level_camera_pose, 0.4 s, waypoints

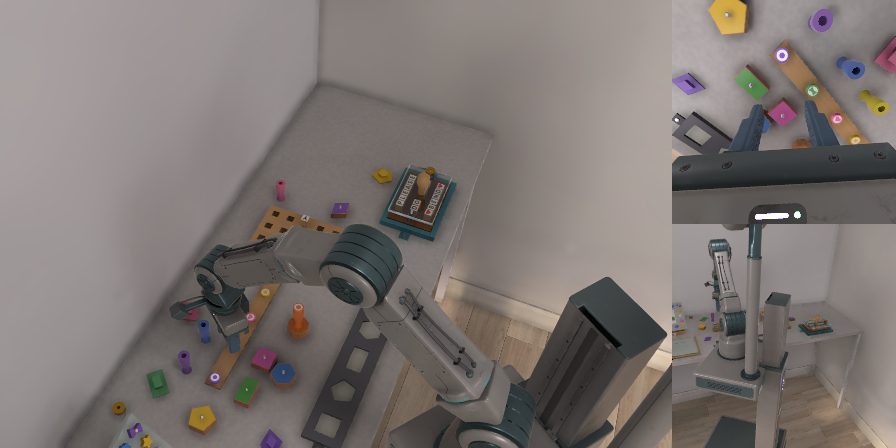R -156 1267 792, 1 100 0, -51 1 86, 44. Base. Camera 1413, 4 75 66, 100 -5 0
R461817448501600500449501586044 B500500500

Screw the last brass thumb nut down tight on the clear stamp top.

R427819432500600500477500597044
